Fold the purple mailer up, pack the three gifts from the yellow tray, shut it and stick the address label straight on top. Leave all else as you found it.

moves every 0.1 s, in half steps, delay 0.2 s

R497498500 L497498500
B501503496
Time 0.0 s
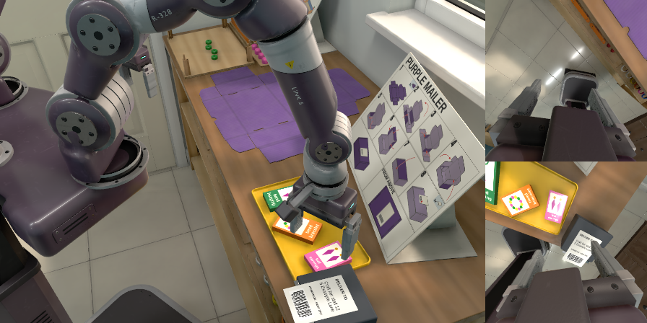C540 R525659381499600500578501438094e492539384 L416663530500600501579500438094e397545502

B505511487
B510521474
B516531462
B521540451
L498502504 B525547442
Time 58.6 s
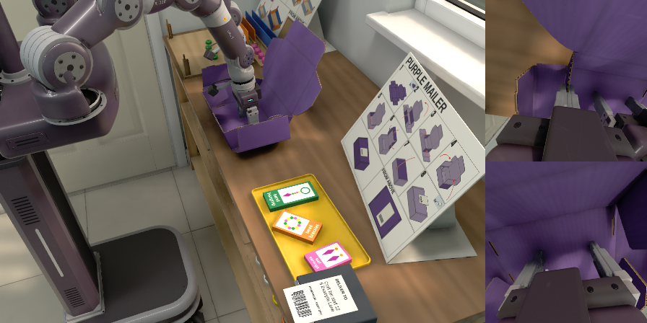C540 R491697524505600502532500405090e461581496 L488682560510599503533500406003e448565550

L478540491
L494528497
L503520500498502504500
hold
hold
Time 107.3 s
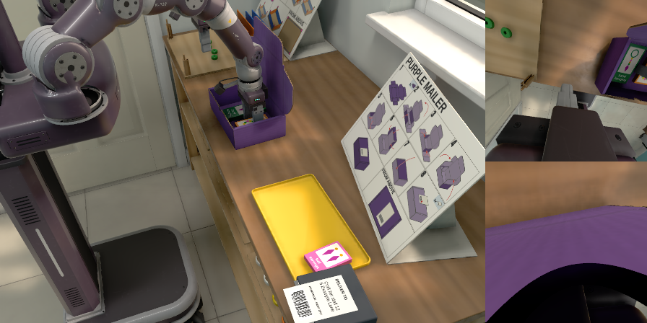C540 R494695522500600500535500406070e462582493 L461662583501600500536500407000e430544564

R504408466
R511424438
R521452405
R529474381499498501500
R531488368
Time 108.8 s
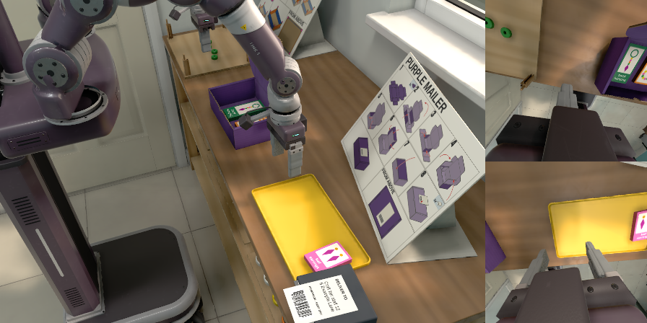C540 R515672446500600501539501408074e472559444 L461661583501600500536500407000e430544564

R537508368499498499500
R535508373497496500500
R532506384
R524504410
R515502440497500497500
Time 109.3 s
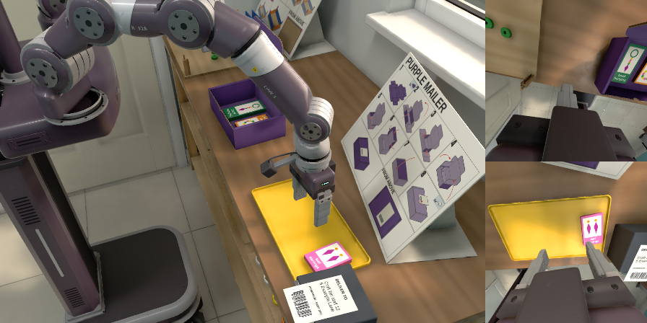C540 R526675412500600501541501409074e476570424 L461661582501600500536500407000e430544564

R505500471
hold
hold
hold
hold
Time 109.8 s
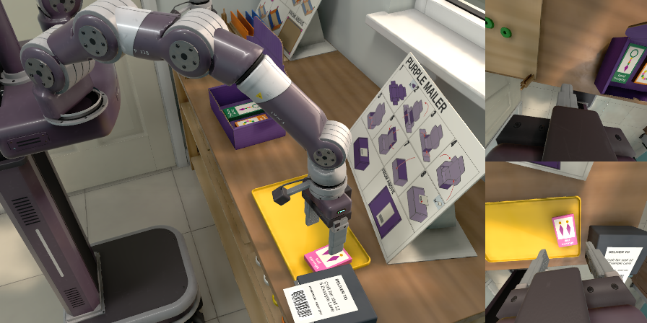C540 R530676398500600500542500409074e476576416 L461661582501600500536500407000e430544564

hold
hold
R499496501
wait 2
R499498501
hold
R500510503500500500497
R506528503
R510550505
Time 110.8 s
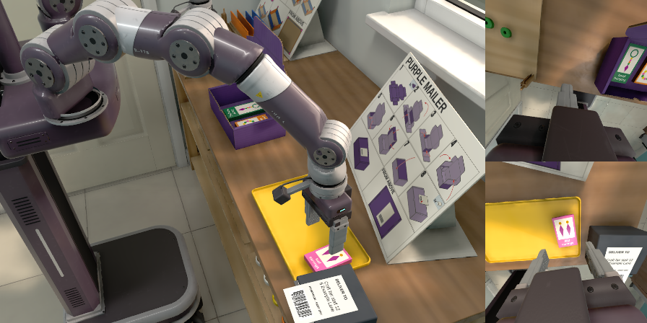C540 R530676398501600500542500409074e477576417 L461661582501600500536500407000e430544564

R510568505500498500497
R508568503
R501554501
R499532501500500497486
R499512501
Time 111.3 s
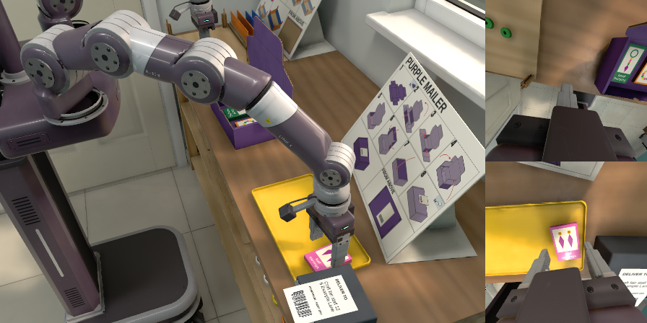C540 R532690399499600500542501409068e479591417 L461661582501600500536500407000e430544564

R499504501500500500500
hold
R499504501500500500488
hold
hold
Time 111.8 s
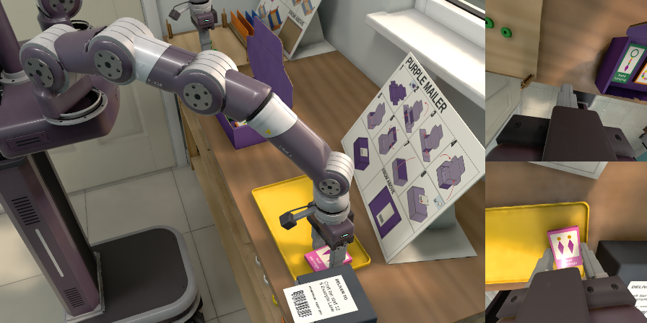C540 R532694399500600500542500409054e479595417 L461661583501600500536500407000e430544564

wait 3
R496494501
R496484501501504501500
R497472500501520499500
R499468501501538499504
R499474501500558500500
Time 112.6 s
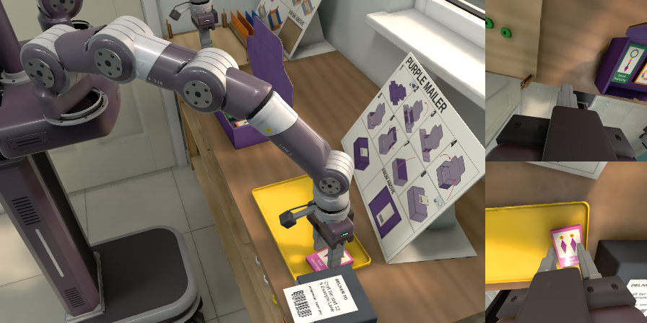C540 R532693399500600500541500409042e479593417 L461661582500600500536500407000e430544564

R499480501500572500506
R499484501501580499500
R499486501501580499515
R499484501500580500500
R499484501500582500519
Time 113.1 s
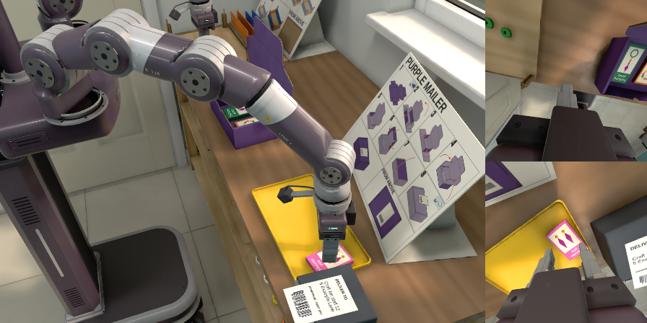C540 R532687399500600500485500401050e479588417 L461661582500600500536500407000e430544564

R499484501501580499500
R499484501501578499510
R499486501500564500500
R499490501500546500500
R499494501500524500500
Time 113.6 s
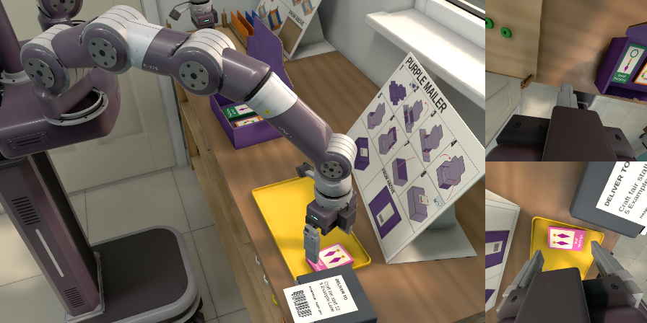C540 R533683399500600500421500439094e479585417 L461661582501600500536500407000e430544564

hold
hold
R499516499500502500500
R499536496500504500500
R500548494
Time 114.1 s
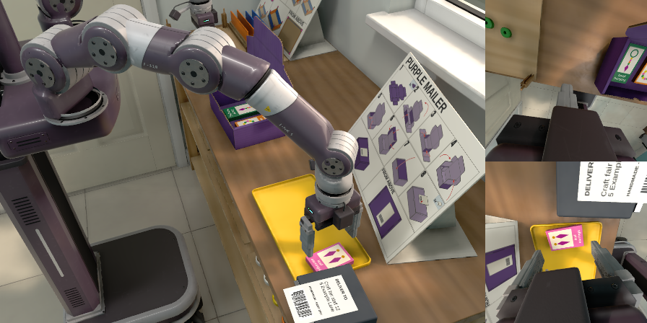C540 R533682399500600500410500457094e479585417 L461661582501600500536500407000e430544564

R500550497500502497500
R499540499
R499526499499502499478
R499512501
hold
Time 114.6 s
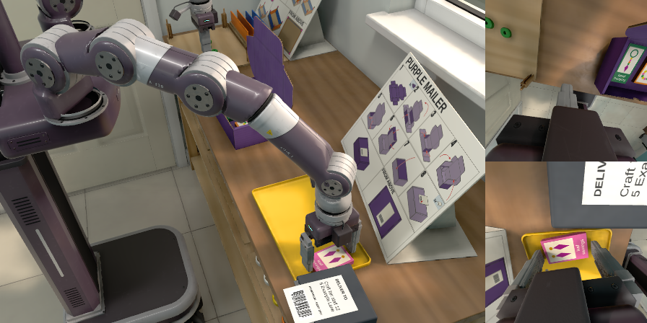C540 R533694398500600500409500459094e479596416 L461661582501600500536500407000e430544564

hold
hold
hold
R497490503500498500500
R494472505
R492440515500492500500
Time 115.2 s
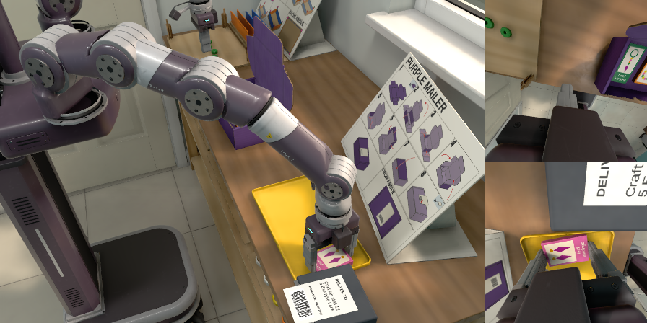C540 R533695398500600500408500460081e479598416 L461661582501600500536500407000e430544564

R487414531500484500500
R478408553500474500500
R473418574501462501500
R468444595500450503500
R461470612500442503500
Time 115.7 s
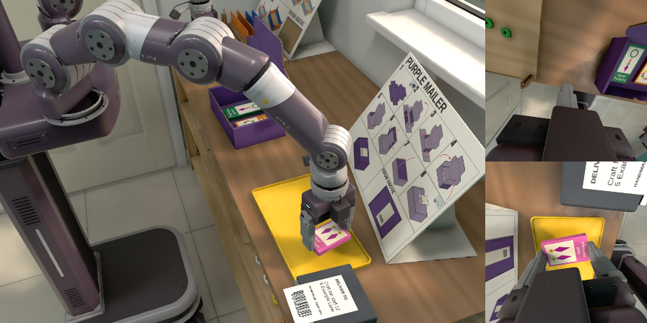C540 R531680404502600500414501449081e478578420 L461661582500600500536500407000e430544564

R458488623500438503500
R457494627503436503500
R455496628503434503500
R455496626501434501500
R457498627501434501500
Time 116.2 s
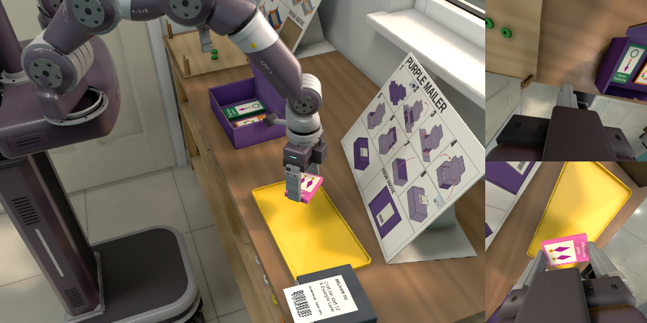C540 R522672434501600499452500412081e474562437 L461661583500600500536500407000e430544564

R457498627501434501500
R457498627501436501500
R457496624501442501500
R458498623501454501500
R460500621503468500500
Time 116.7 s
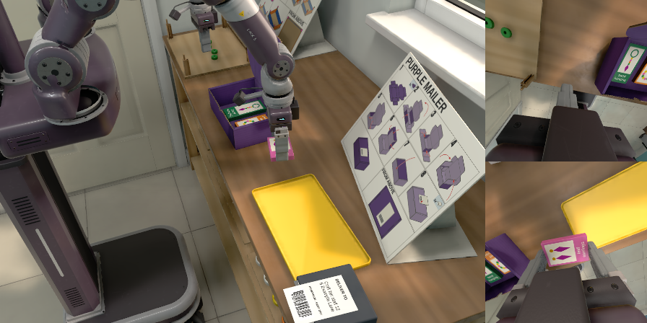C540 R510672468500600499511499401081e469558458 L461661583500600500536500407000e430544564

R458502620503484500500
R460502619
R460502619
R460502616
R461502612
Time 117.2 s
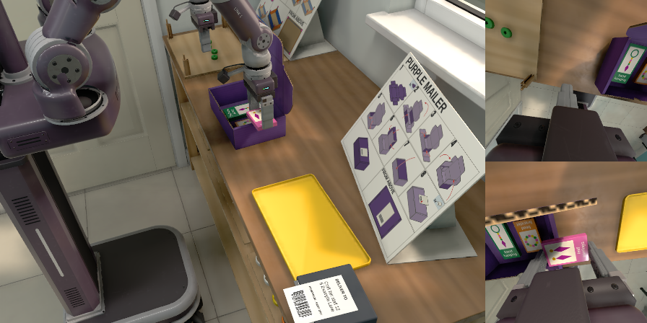C540 R499672500500600499535499406081e463559478 L461661583501600500536500407000e430544564

R465504603
R473502580
R481500550
R490498525
hold
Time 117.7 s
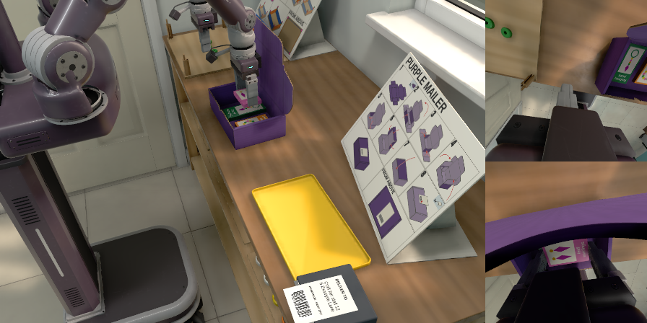C540 R490673528500600499535499406081e456566493 L461662583501600500536500407000e430544564

hold
hold
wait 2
R499498496
hold
hold
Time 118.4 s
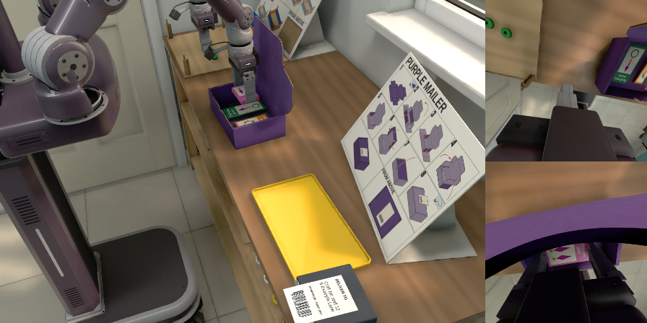C540 R489673532500600500535500406081e455567495 L461662583501600500536500407000e430544564

hold
R499516499
R499536499
R499560499
R500574497
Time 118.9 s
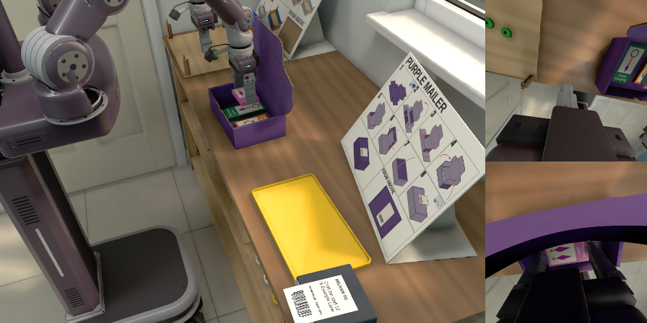C540 R489676531500600500535500406081e455568495 L461661583501600500536500407000e430544564

R500564497
R499544499501500499510
R499520499
R499506499501500499511
hold
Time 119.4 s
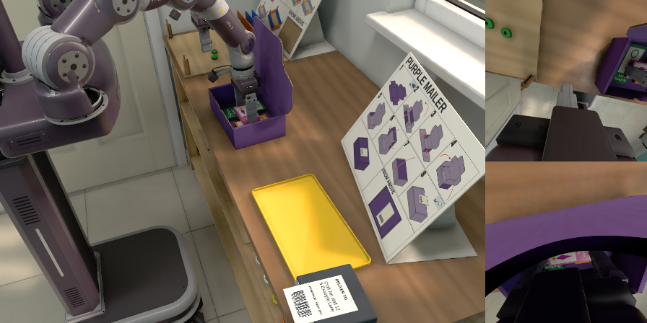C540 R489692531500600499535500406091e458581497 L461662583501600500536500407000e430544564

hold
hold
R499482496 L505484493500500497500
R499462496 L512468486499500496500
R499436493 L519444477499500493500
R502418485500500500483 L528426469496500490500
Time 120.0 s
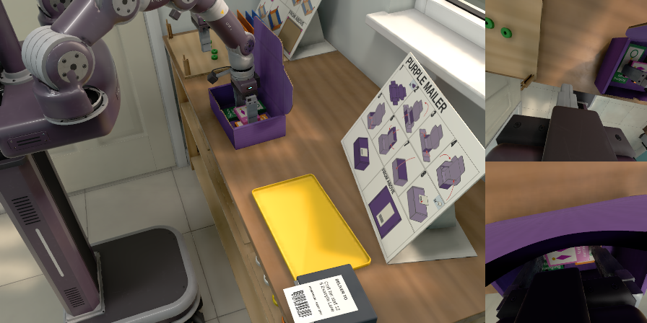C540 R489691531500600500535500406094e458580497 L461660582501600500536500407000e429543564

R509424459 L533416465495502488500
R517440433499500501477 L535412465496502487500
R525464403 L541412462498502489500
R532482384499500501476 L544418459498500489500
R535488378500500500500 L552430453502500490500
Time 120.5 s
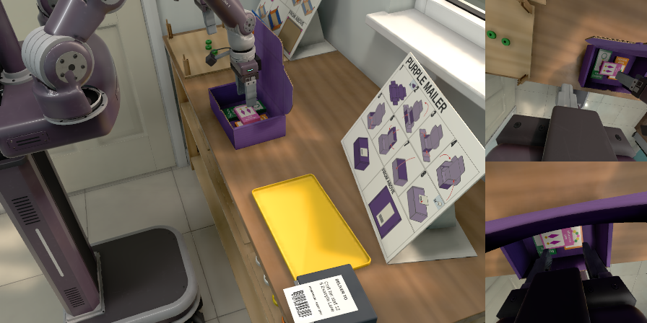C540 R491674525501600501535500406062e457564490 L468644576509600498535495407000e421532555

R536486380503500500481 L560442447507500493500
R541476391514500501500 L565452443510500496500
R551462407525500501489 L566460442510500496500
R562452437533500500500 L567470446509500498500
R568450470534500501500 L567482452506500497500
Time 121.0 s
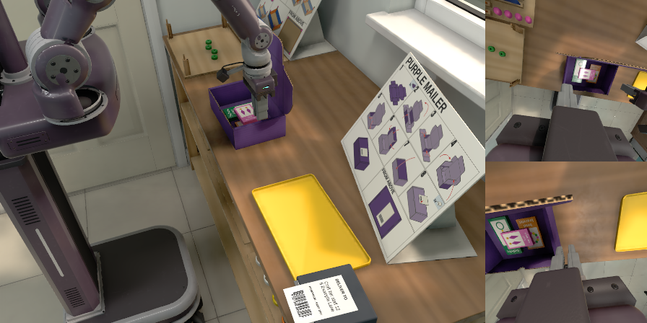C540 R502668493500600506536506407011e463555470 L484623562518598502535496406000e419527545

R573456503528500501500 L567496460503500497500
R573462523520500498500 L561506469501500499500
R554474526513500496500 L546508479
R535484520509500498500 L529506487
R515490511 L512502495
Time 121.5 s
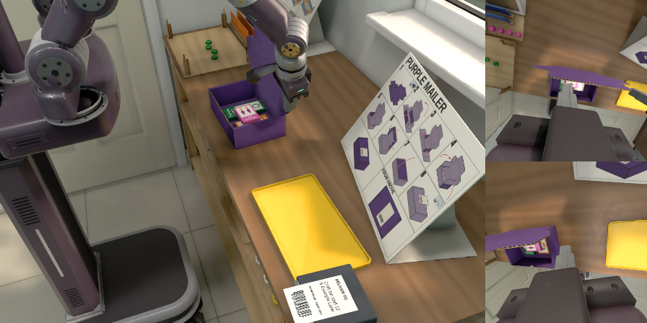C540 R521656487500594533536531412000e470556456 L502620549519598508535501406000e429533538

hold
hold
hold
hold
hold
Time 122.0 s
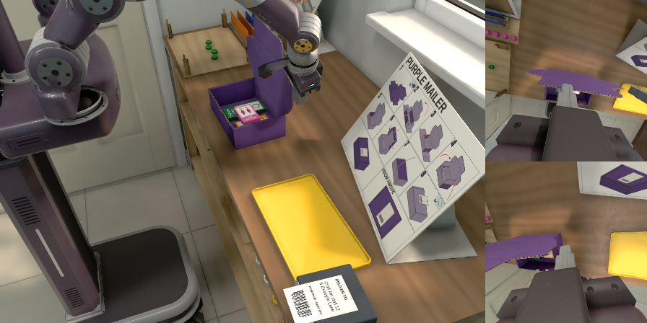C540 R526654490500593537536534413000e471558456 L507621547519598508535500406000e432536538

R497498503
hold
hold
hold
L497508500
L494518500
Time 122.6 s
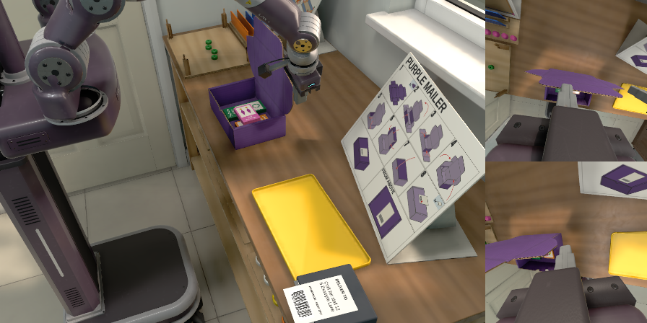C540 R526654490501593537536534413000e471558456 L507621548519598507535500406000e432536538

L493522498
L490518498
L480512494
L468514489
R499500501 L455518484
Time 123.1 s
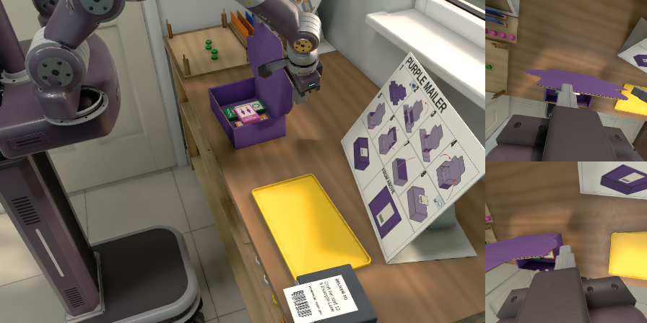C540 R526654490501593537536534413000e471558456 L506624547520598508535500406000e433537538

L444526481
L440538479
L440552479
L453566484
L468568489
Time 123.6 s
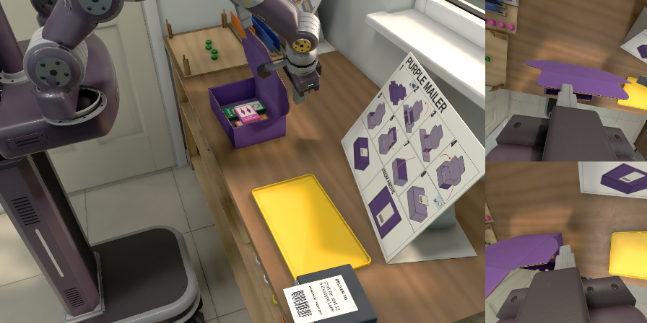C540 R525654490501593537536534413000e472558457 L494627543521597508535500406000e426531535

L482568495
L494566500
L514560509
L531550515
L533536516
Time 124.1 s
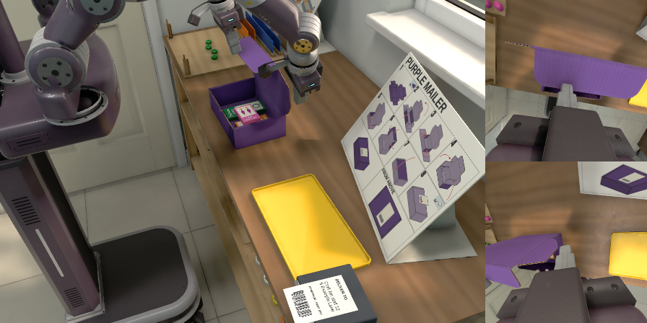C540 R526654490501593537536534413000e471558457 L487643540519598507535500406000e430536534

L528522512
L515510508
hold
hold
hold
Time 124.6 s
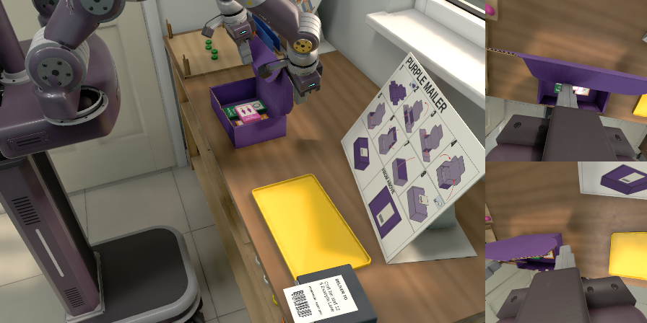C540 R526654490501593537536534413000e471558457 L495653543519598507535500406000e438544536

hold
R499498501 L486496497
R497498503 L469492496
R496498504 L450488505497500500500
R494498505 L440484520493500501500
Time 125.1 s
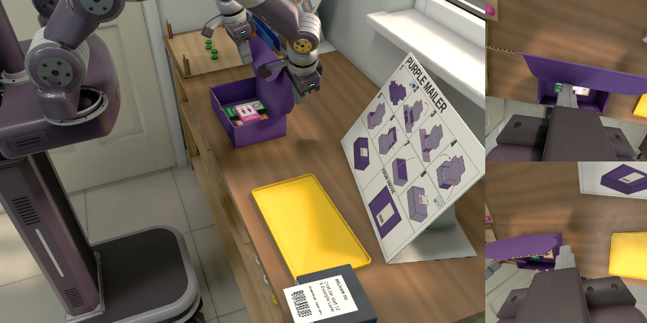C540 R526654490500593537536534413000e471558457 L494653543519598507535500406000e437543536

R495496507 L443486544489500502500
R497496508 L449490566483500505500
R498498507 L457494580479502506500
R497500506 L464494585480502505500
R495498507 L478496585480502502500
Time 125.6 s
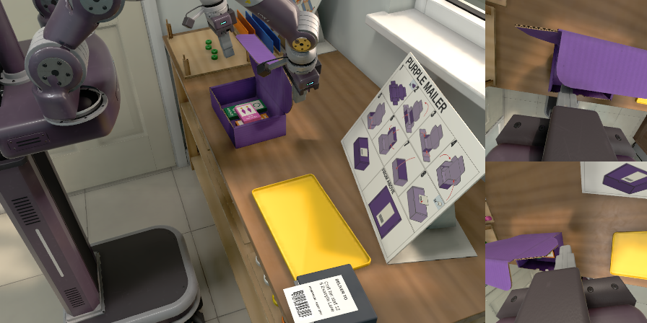C540 R525654491501593537536534413000e471557457 L482650549519598501535494406000e430537544

R495498507500502500500 L495500580479502498500
R497498506 L522506577482500492500
R497498506 L545510570486500488500
R497498506 L560510553489500488500
L564510537493500490500
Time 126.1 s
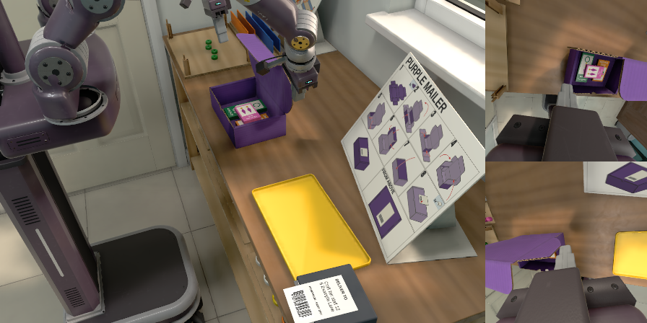C540 R525654493501593537535534413000e471557458 L478650574518596479533474409000e428542563

R496498501 L553508516496500493500
L537506502
R497498500 L520500498
L506498497
L500498497
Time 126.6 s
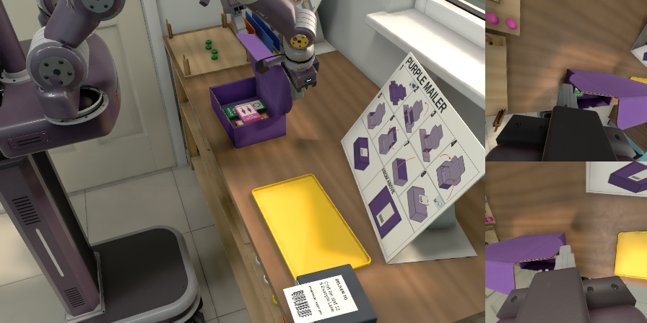C540 R524654495501593537535534413000e470557459 L492653583524593472531465411000e434554570

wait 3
R499498499
L497498497
hold
R497498497
L499498499
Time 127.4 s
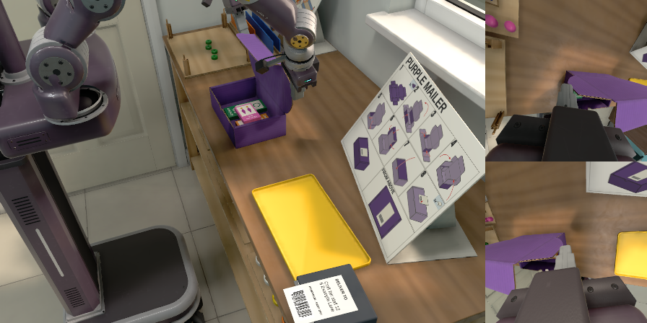C540 R524654495501593537535534413000e471557459 L493653583525593473531466411000e434554570

R499498499
R497498503 L502498496
R493498510499502499500 L506498492500502500500
R489498515 L508498488
R489498518 L505498485
R482498513 L495498480
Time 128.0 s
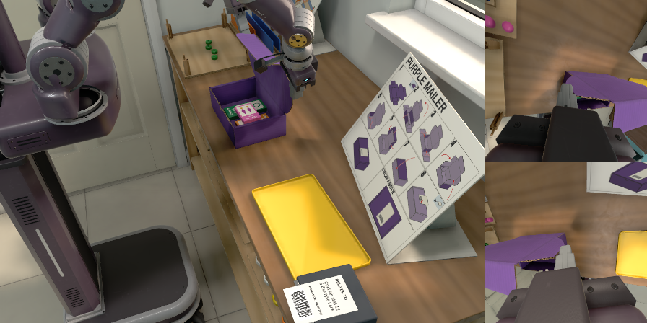C540 R524654496501593536535534412000e470557460 L494653581524593473530466411000e435554569

R469500504 L478500474
R452502504 L466502463
R442504507 L461504454
R440506514 L462506450
R443508520 L468508448
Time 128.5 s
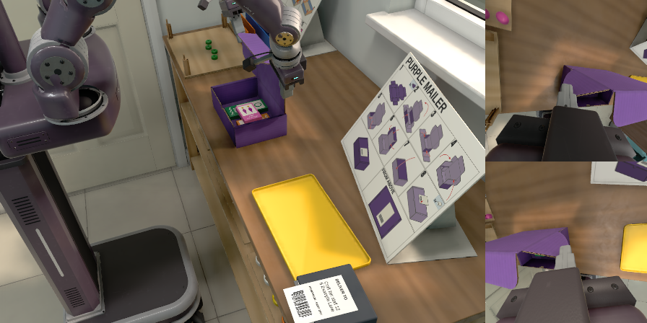C540 R516654497502593535534533412000e467553461 L490653576525593473530467411000e433551567

R451510529501500501500 L480508445
R454508539 L488508443
R462506538 L494506446
R472504534 L499504455500500500500
R482502525 L501502469
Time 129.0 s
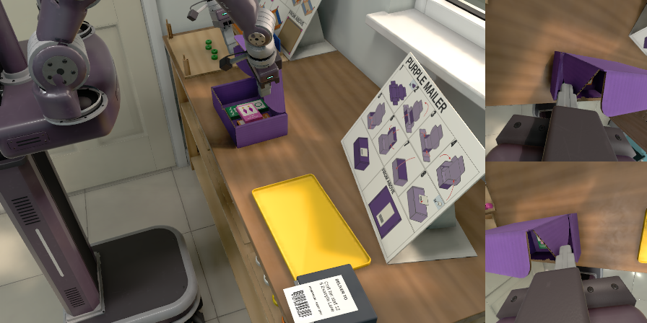C540 R503656505502593536534533412000e460549465 L484655562525593473530466411000e432546560

R491500511
L500498494
hold
R497498500 L499498499
hold
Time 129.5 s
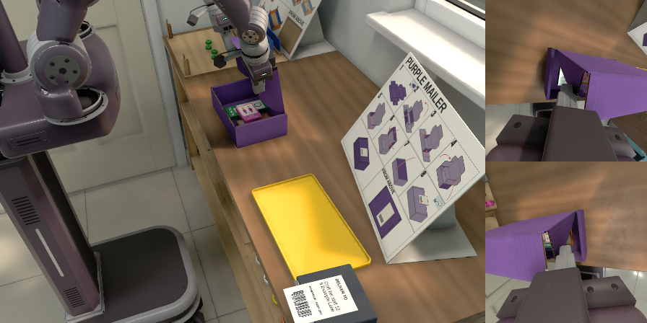C540 R500657509502593536534533412000e458549468 L484656556525593473530466411000e433545556

hold
R506496486 L495496515
R517494468 L493494534
R533492453 L496492555
R545490448 L503490568
R555490465503500500500 L522490562499500499500
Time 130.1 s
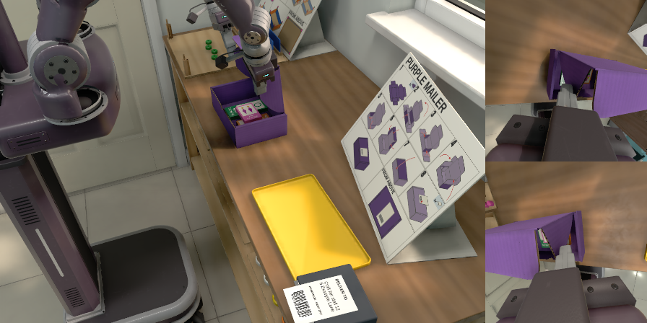C540 R502656506502593536534533412000e459549466 L484655560525593473530466411000e432546559

R561488490504500502500 L541488544496500498500
R551490505504500502500 L544490527
R538492511 L538492514499500499500
R519494509 L520494504
R504496502501500499500
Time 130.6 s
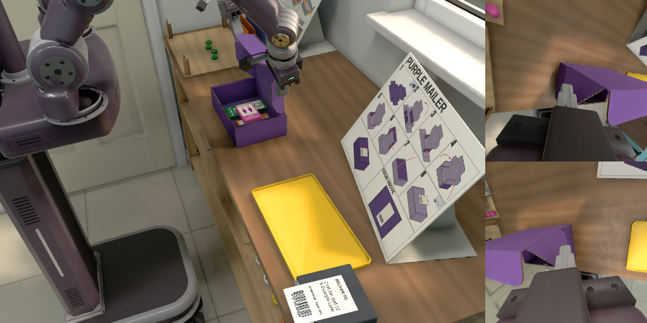C540 R516654499500592539534536413000e466554461 L491653574525592470530464412000e433551566

L499498499
hold
R497498503 L500498497
R494498514 L502498487499500499500
R489498526 L507498475
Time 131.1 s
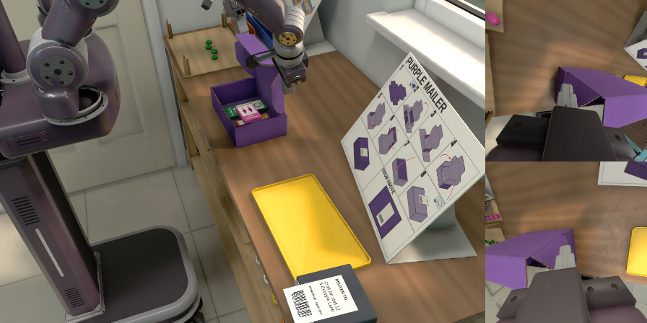C540 R519653500500592540534537414000e468555461 L494652575525592470530463412000e434552567

R483498538 L512498459
R481498545 L515498454500502500500
R484498536 L511498462
R486500523 L505498473
R481502509 L491502481
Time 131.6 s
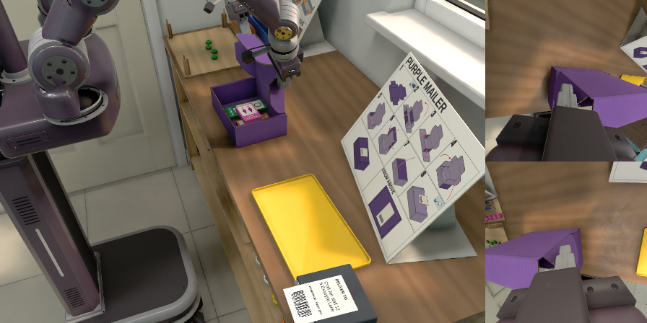C540 R516653508501592539534537413000e466555466 L496652567526592470529463412000e436552563

R472504499 L475504482
R452512490 L456512476
R438520486503500503500 L443522471
R435532486 L440532471
R441540486 L446540471
